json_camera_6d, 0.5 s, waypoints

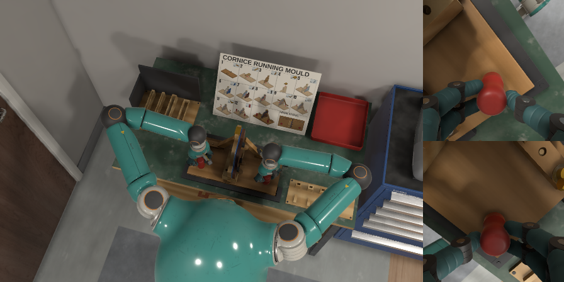R 223 145 1747, 3 44 90, 87 -46 19, 22, tips 0 -20 145, 12 19 146, -12 19 146. L -46 82 1787, 3 44 90, -84 50 -21, 22, tips 0 20 145, 12 -19 146, -12 -20 146. Base. Camera 1718, -3 -44 -90
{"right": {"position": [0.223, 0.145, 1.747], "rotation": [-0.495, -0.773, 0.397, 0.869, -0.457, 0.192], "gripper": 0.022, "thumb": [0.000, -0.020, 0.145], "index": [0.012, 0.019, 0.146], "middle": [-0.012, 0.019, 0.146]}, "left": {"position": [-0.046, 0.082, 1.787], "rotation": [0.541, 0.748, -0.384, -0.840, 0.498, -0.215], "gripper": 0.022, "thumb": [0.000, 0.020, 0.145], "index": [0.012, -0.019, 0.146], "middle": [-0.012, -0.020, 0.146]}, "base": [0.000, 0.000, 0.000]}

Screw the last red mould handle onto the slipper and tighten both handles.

{"right": {"position": [0.222, 0.145, 1.746], "rotation": [-0.007, -0.898, 0.441, 0.999, -0.021, -0.027], "gripper": 0.008, "thumb": [0.000, 0.003, 0.135], "index": [0.012, 0.000, 0.139], "middle": [-0.012, 0.001, 0.139]}, "left": {"position": [-0.048, 0.081, 1.787], "rotation": [0.068, 0.896, -0.438, -0.997, 0.075, -0.002], "gripper": 0.007, "thumb": [0.000, -0.003, 0.135], "index": [0.012, -0.002, 0.140], "middle": [-0.012, -0.001, 0.139]}, "base": [0.000, 0.000, 0.000]}
